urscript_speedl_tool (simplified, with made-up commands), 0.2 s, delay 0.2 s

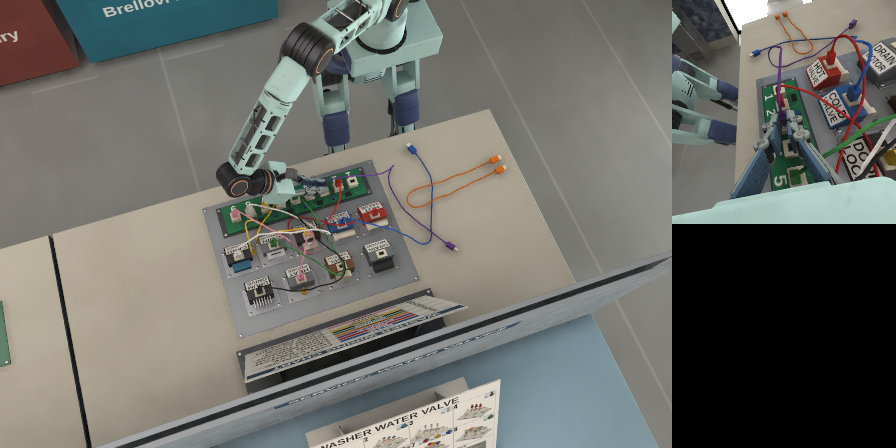R 4 1487 697, 73 64 25, 32 0 -95, 11. Base. Camera 1550, 3 93 37, 100 -3 0

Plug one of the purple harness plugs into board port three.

speedl(in_tool([-0.010, 0.000, 0.008, 0.00, 0.00, 0.00]), a=5)
rq_move(255)
set_base([0.000, 0.000, 0.00])
